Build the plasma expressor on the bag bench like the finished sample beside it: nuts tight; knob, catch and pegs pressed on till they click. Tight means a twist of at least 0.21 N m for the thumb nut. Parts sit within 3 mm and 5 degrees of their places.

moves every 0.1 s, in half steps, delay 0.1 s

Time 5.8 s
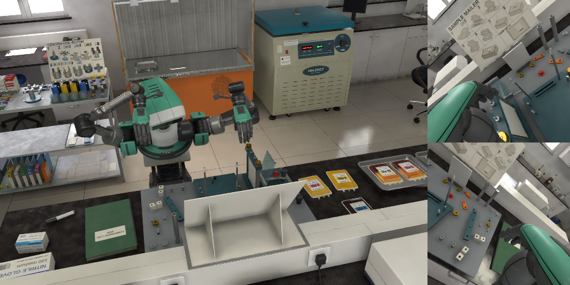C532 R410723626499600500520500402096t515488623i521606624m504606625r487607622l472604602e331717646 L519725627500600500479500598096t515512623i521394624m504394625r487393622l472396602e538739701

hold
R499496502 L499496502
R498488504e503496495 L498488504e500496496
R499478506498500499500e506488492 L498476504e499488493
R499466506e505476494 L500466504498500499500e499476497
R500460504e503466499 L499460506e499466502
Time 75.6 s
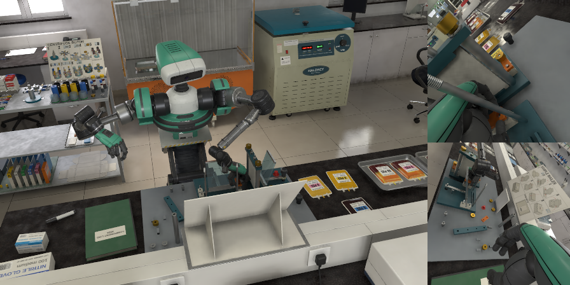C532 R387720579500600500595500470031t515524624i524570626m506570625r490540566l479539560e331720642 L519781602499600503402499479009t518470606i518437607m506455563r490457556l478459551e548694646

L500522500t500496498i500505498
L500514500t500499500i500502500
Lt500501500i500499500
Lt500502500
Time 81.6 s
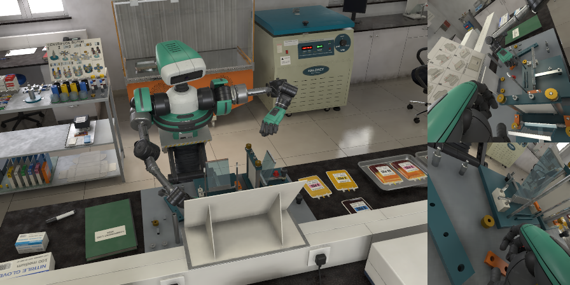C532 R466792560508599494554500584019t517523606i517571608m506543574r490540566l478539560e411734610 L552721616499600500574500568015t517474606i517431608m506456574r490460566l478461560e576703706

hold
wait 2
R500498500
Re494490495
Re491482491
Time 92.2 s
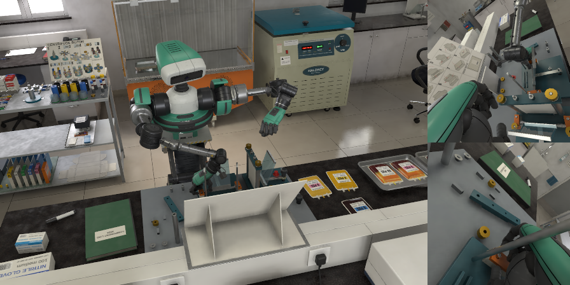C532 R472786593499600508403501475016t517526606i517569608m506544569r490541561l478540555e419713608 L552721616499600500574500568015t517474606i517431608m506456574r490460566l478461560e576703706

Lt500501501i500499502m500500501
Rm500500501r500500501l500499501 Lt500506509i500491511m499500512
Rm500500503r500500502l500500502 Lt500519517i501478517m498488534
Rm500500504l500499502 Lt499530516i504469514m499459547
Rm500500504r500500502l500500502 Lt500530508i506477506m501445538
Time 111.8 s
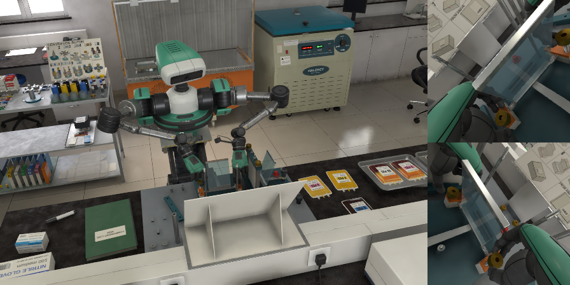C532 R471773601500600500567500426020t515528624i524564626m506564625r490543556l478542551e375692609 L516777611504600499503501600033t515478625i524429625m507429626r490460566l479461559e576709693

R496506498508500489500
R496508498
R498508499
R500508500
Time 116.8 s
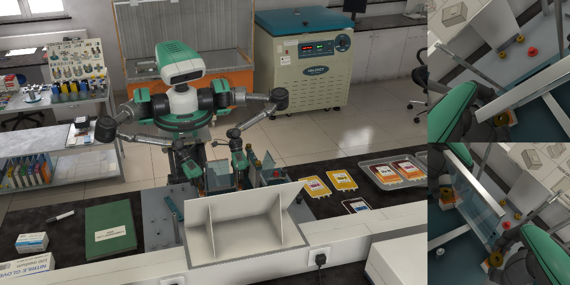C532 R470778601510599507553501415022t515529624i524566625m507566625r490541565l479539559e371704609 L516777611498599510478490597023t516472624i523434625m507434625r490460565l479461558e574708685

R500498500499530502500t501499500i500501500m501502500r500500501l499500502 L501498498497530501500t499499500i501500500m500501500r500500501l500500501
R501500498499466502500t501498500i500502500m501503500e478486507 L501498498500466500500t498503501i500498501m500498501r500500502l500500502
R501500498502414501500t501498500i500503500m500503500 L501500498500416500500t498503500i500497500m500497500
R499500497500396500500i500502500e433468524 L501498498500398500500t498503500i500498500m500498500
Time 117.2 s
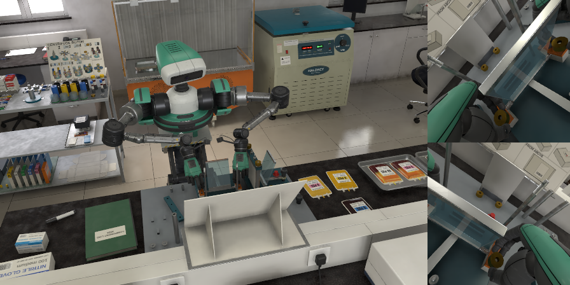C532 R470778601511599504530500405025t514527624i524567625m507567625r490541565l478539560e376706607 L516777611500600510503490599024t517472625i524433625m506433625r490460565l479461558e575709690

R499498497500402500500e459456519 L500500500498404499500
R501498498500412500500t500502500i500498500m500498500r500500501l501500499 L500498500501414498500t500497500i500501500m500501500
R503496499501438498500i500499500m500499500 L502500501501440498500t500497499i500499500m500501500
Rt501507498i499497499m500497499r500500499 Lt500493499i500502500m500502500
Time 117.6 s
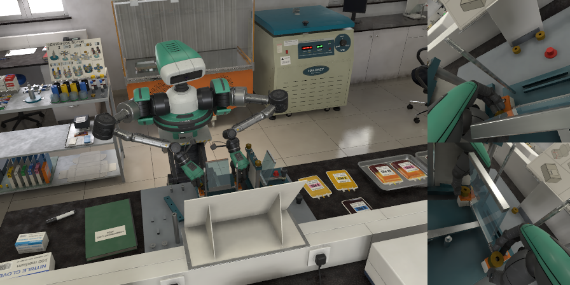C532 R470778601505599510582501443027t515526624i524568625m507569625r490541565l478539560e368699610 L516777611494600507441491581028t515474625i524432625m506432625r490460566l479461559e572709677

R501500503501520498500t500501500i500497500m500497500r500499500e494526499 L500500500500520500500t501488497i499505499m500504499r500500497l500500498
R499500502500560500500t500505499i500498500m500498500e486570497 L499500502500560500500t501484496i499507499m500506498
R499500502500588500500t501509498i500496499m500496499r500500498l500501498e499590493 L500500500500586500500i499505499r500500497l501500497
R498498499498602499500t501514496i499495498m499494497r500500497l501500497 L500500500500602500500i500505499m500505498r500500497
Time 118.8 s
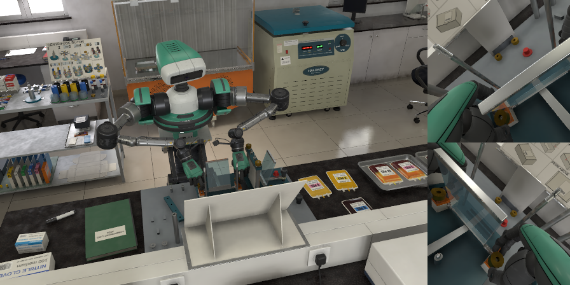C532 R470778601509599508560501420027t515527624i524568625m506569625r490540565l478539559e368711610 L516777611496600509469490595025t515473624i523433625m506433625r491460563l478461557e574710684

R503496499501436498500i500501500m500499500 L502500501501438498500t500498500
Rt501505499i500498500m500497499r500501500 Lt501492498i500503499m500502499r500500501l501500501
R499500502501520498500t501500500i500497500m500497500e492530503 L500498500500524500500t501486497i500505499m500505498r500500497l500500497
R499500502500566500500t501503500i500499500m500498500e495574502 L498498499500566500500t501484496i499506499m500505498l501500497
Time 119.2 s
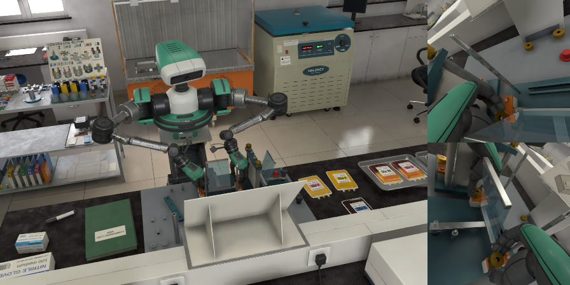C532 R470778600505599512589501454026t515527624i524568625m507568625r490540566l478539559e365705611 L516777611494600507432491573025t515473624i523434625m506433625r490460566l479461559e571711674

R499500502498594499500t501508498i499498499m500496499r500500498l501500499e513586498 L498498499500594500500r500500497
R499500502498608499500t501513496i499496498m499494497r500500497l501500497 L500498500500606500500i499506498m500504499r500500497l501499498
R500498500498608499500t501509498i499496499m500495498r500500498l501500498 L501498498499608502500t500490497i500505498r500500498l500500498
R500498500498574499500t500502500i500499500m500499500r500500501l500500501 L501498498499574502500t500497499i500502499m500501499r500500501l500501500
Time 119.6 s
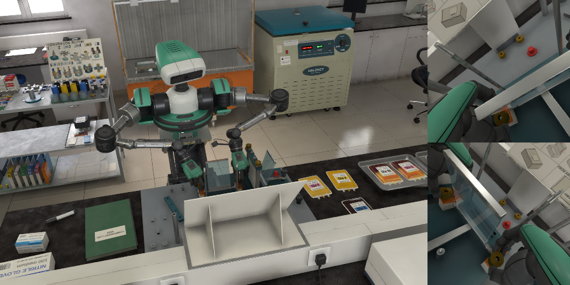C532 R470778601510599508552501415022t515530624i523567625m506566625r490541564l479539558e368719610 L516777611498599510479490597021t515471624i523435625m506435624r490460562l479460556e575710686

R501498498497526501500t500498501i500501501m500502501 L499498497497526501500t500501500i500499500m500499500l500501501
R499498497499460502500t501497500i500502500m500503500r500500502e469482507 L498500499500462500500t499501500m500498500
R499500497502412501500i500502500m500502500 L500500500500412500500t499501500i500498500m500498500e491514452
R499500497500394500500i501500500 L500498500500392500500
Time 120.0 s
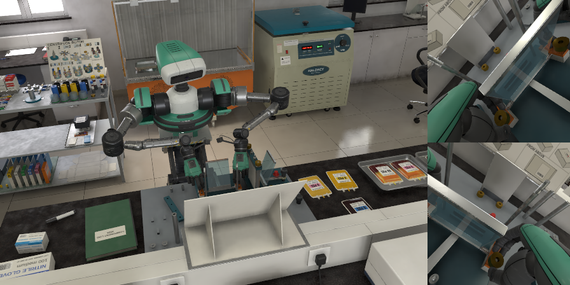C532 R471778601511599504532500405025t515527624i523567625m506567626r490540565l479539559e373721609 L516777611500600510502490600024t516473624i524434625m506434624r490460563l479461556e575711690

R501500498501396498500m500501500e459460515 L500498500500396500500
R501498498501412498500t500503500i500498500m500496500r500500501l500500501 L500500500501414498500t500497500i500503500m500502501r500500503l500500504
R502494496499448497500t500502500i499500500m500498500 L502500501501448498500t500496499i500500501m500499500l500500503
R502498501501490498500t500499500m500499500 L500500500501490498500t500491498i500502500m500501500r500499501l500499501
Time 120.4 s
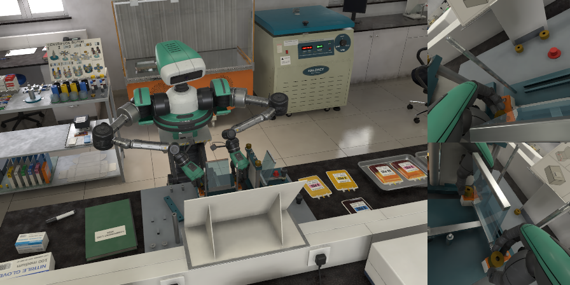C532 R470778600505599511585501447026t515527624i524567625m506568625r490540566l479539559e363713611 L516777611494600507438491578026t515474624i524433625m506433624r490460563l479461557e572713677

R501500503500542500500t499500500m500499500e500546504 L500500500500542500500t501487497i499503499m500503499r500500497l501500497
R498500504500580500500t500506499i500497500m500496499r500500499l500500499e511584506 L500500500500582500500t501485496i499505498m500505499r500500497l501499497
R498500504498606499500t501512498i500494499m500494498r500500497l501500497 L500500500500604500500i499505498m500506498r500500497
R499500502498614499500t501513496i499493498m500493497 L500500500500612500500t500486496r500500497l500500498
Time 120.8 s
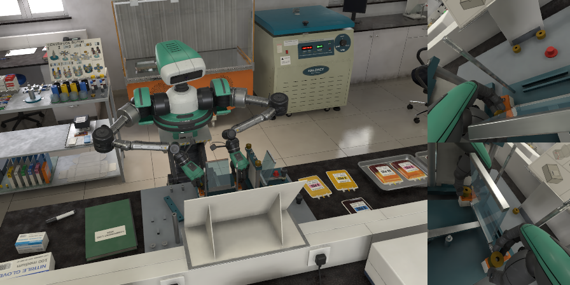C532 R470778601507599510574501433024t515528624i523567625m506567626r490540566l479539560e363721612 L516777611496600509453490588022t516471624i523434625m506434624r490460563l479461556e573713681

R500498500498594499500t501510497i499494498 L501498498497594501500t500493498i500503499m500503499r500500499l500500499
R500498500498552499500t500504499i499498499m499498499r500500501l500500501 L501498498496554503500t500501500i500500501m500500501r500500501l500500501
R499498497500494500500t500498500i500501500m500502500r500500502 L501498498499494502500t499501500i500499500m500499500
R499498497500434500500t500496501i500502501m500503501l500500502 L501500498500434500500t499501500i500499500m500498500
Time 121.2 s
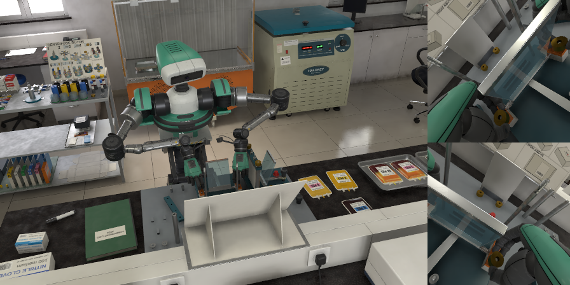C532 R471778601512599503523500403021t515529624i524566625m507565625r490540564l479539557e374729610 L516777611501600509511491599022t517472624i524434625m506434625r490460561l479460555e576713692

R499498497500398500500t500496501i500502501r500500502l500500502e431464520 L500500500501398498500
R499500497500390500500e443452515 L500498500500392500500
R501498498501398498500t500502500i500498500m500498500 L500498500500400500500t499500500i500500501m500500501r500500504l500501503
R504498497501430498500t500505499i500497499m500497499 L502500501501430498500t499498500i500499501m500499501
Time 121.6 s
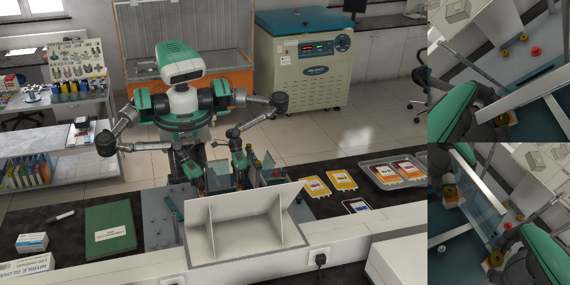C532 R470778601507599509571501429028t515525625i524568626m506568626r490540566l479539560e364723613 L516777611496600509457490590026t516473624i524433625m506432625r490460562l479460556e574714682

R503496499499470497500t501510498i500495499m500495498r500500498l500500498 L500500500501470498500t500493499i500501500m500502500r500500502l500500502
R501500503500526500500t501513496i499493498m500494497r500500497e500528504 L500500500501526498500t501487497i499505498m500505498r500500497l500499498
R498500504500574500500t501515496m500494498l501500497e510558507 L500500500500574500500t502484496i499506498m500507498l501500497
R498500504500606500500i499493498r500500497l501501497 L500500500500606500500l501499497
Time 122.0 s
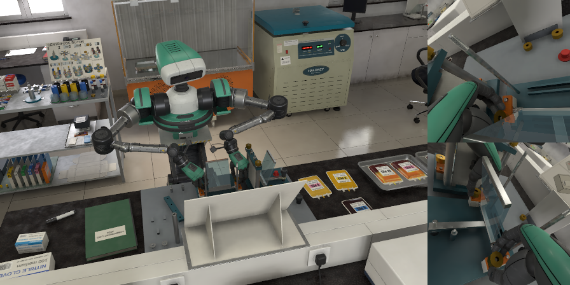C532 R470778600505599511585501448022t515529624i524566625m507565625r490540565l479539558e362722613 L516777611494600507437491577023t515472624i523434625m506433625r490460565l478461559e572715676

R499498502498618499500t503512497r500500497 L500500500499618502500t500486496i500505499r500500497l501499498
R500498500498600499500m499493498l500500498 L499498497497602501500l500500498
R500498500498558499500r499500497l500500498 L499498497497560501500r500500497l500500498
Lr500500497l500500498
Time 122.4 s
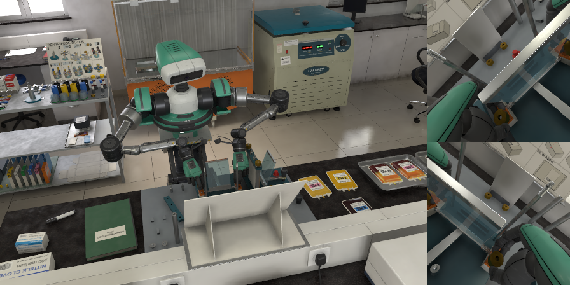C532 R470778601512599505531501405021t514530624i524566625m507565625r491540561l479540555e371733612 L516777611500599510502490599021t516470624i524435625m506434625r491460561l479460555e575713691

Rr500500497l500501498
Lr499499498l500499498
Rt502511498i499495499m500496499l500500498 Lt499489497i499503499m500504498
R501498498500502500500t501504499i500498499m500499499r499500500l500499500 Lt500496499i500501500m500501500r500499500l501500500
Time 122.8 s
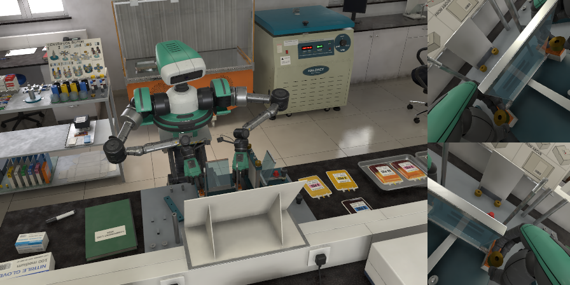C532 R470778601512599503522500403021t515529624i524565625m506564625r490540558l479541553e374734612 L516777611501600510511490599021t516471624i524435625m506434625r490460558l479459552e576713692

R503498499500496500500t500499500i500501500m500501500r499500501l500500501 L501498498500498500500t500501500i500499500m500499500r501501501l500501501
R503498499500458500500m500501500e469482504 L501500498500460500500t500501500i500499500
R503498499500414500500t500499500i500502500m500502500r500500501 L501500498500416500500t500501500i500498500m500498500
R499500497500390500500i500502500 L500500500500390500500m500499500
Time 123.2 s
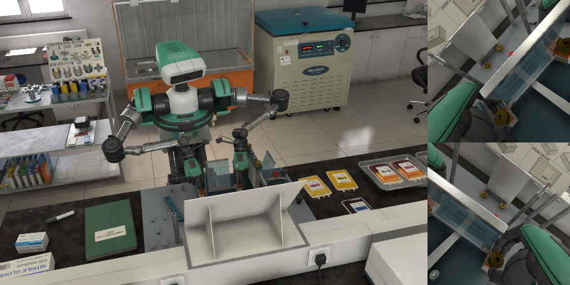C532 R471778601511599505539500408024t515527624i524566625m506566625r490540559l478540553e372733612 L516777611499600510495490599024t516473624i524434625m506434625r491460559l478460553e575714691

R499498497501388498500i500501500e452452511 L498498499501390498500
R501498498501410498500t500502500r500500507l501499506 L500500500501410498500t500499500i500503501m500503501r499499507l501501507
R502496496499450497500t501507499i499498500m500498500r500500506l501499505 L500500500499448497500t500494499i500501500m500501500l501501506
R499502502501502498500t501512497i499495499m500495499r500501502l501500502e497514505 L502500501501502498500t500489498i499503500m500503499r499499503l500500503
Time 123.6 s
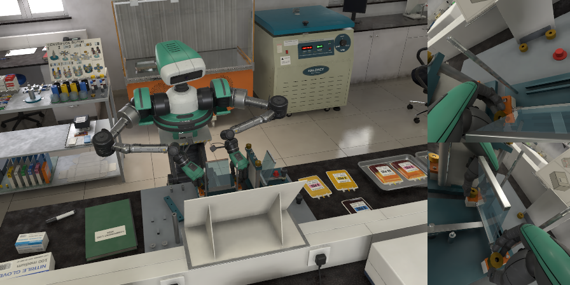C532 R471778600505599511588501452025t515527624i524568625m506567625r490540563l479540557e362724614 L516777610494600507434491574025t515474625i524434625m506434625r491460562l479461557e572716677

R498500504501558498500t501515496i499494499m500494498r500500497l500500498e508552511 L500500500500560500500t501484496i499504498m500505497r500500497l500500498
R498500504500600500500r500500497 L500500500500600500500r500500497
R501500503500620500500i499494499m500494498r500500497l501500498 L502500501500618500500t500485496i500505499m500506498r500500497l501499497
R502500501498612499500t502508498i499495499m500495499 L500498500499612502500t500490497i500503499m500504499l501499499
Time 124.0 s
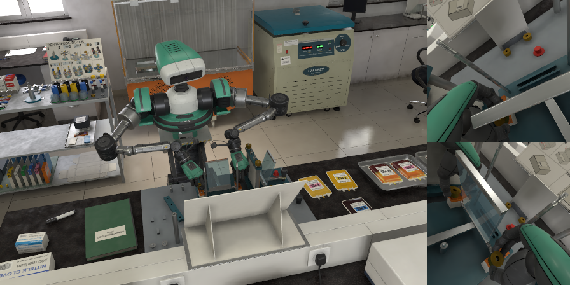C532 R470778601509599508561501420021t514531624i524567625m506566625r490540562l478540556e364731615 L516777611498600509470490595021t516471624i523435625m507434624r490460562l479461556e574716683

R501498498498574499500t500502500i500499500m500498500r500500501l500500501 L501498498497572501500t500498500i500501500m500502500r500500501l500500501
R501500498498522499500t500499500i500501500m500501500 L502498496497522501500t499501500i499500500m500500499
R501500498500460500500t500499500i500502500m500502500 L501498498500460500500t499502500i499499500m500499500
R499500497502412501500 L500500500500414500500m500498500
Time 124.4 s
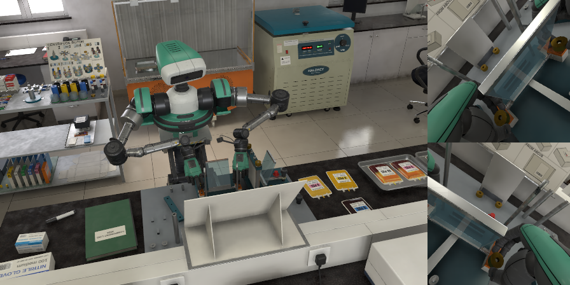C532 R471778601512599503527500404023t514528624i524566625m506566625r490540562l478540556e373737613 L516777611500600510507490599024t517473625i523434625m507434624r490460562l479461557e576714692

R499498497502392501500e433458512 L500500500500392500500i500499500e484512426
R499498497500390500500i500499500e453450505 L500500500500390500500
R502498496499414497500t501501500i501500500r500500504l501499503 L503498499501414498500t499499500i501499501r500500504l500500503
R502496496500454496500t501506499i500498500m500498500r500500503l501500502 L502498501499452497500t500493499i500501500m500502500r500500503l500500502
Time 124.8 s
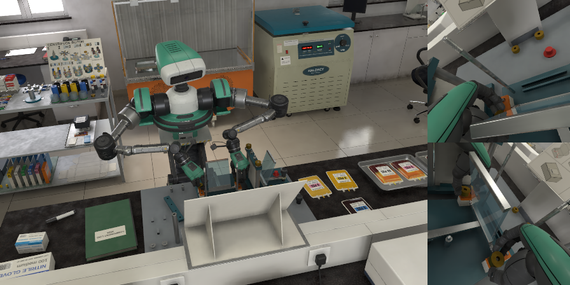C532 R470778601505599510583501444025t514528624i523567625m506567625r490540563l478540557e363730615 L516777611494600508441490580026t516474624i523433625m507432625r490460563l479461557e573717680

R502500501501508498500t502512497i499495499m500495498r500501499l501500499e499516506 L500500500501508498500t500488497i500504499m499504499r500499499l500499499
R499500502500564500500t501516496i499494499m500494498r500500497e513554514 L498500499500564500500t501484496i499506498m499506498r500500497l501500497
R500500504500602500500r500500497 L500500500500604500500t501486496r500500497l501499497
R499500502500620500500i499494498m500495498r500500497l500500498 L502500501499620502500i500505499m500506498r500500497l501499498
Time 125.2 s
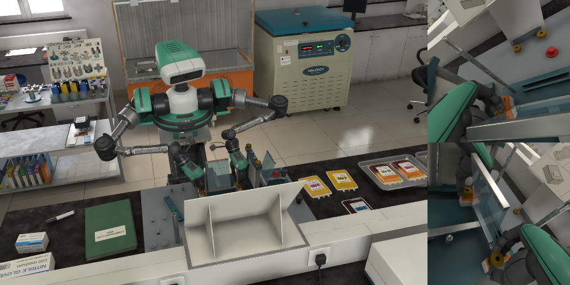C532 R470778601508599510574501433021t514530624i524566625m506566624r490540563l479539557e362732616 L516777611496600509453490588021t516471624i523435625m506434624r490460563l479460557e572717679

R502498501498610499500t502508498i499496499m500496499r500500498 L501498498499610502500t500491498i500503499m500503499r500500499l500500499
R501498498498570499500t501501500i500499500m500499500r500500501l500500501 L501498498499568502500t499499500i500501500m500501500r500500501l500501501
R501498498498516499500t501499500i500501500m500501500 L501498498497516501500t499501500i499500500m500499500
R499500497499454502500t501499500i500502500m500501500 L501500498498454499500t499501500i499499500l500500501
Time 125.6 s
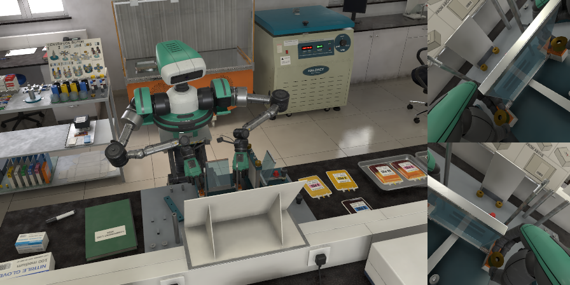C532 R471778601512599503523500403022t513529624i524566625m506566625r490540562l479539556e374742615 L516777611501599510511490599022t517471624i524434625m506434624r490460562l479461556e575714692

R499500497501410503500t501500500i500502500m500502500 L501500498500410500500m500499500e491506448
R499500497502390501500 L501500498500390500500
R502498496501388498500t501502500i500499500r500500503l500500503e453450500 L501498498500388500500i501498501m501499501r500500504l500501503
R502496496500418496500 L500498500501418498500t500498500
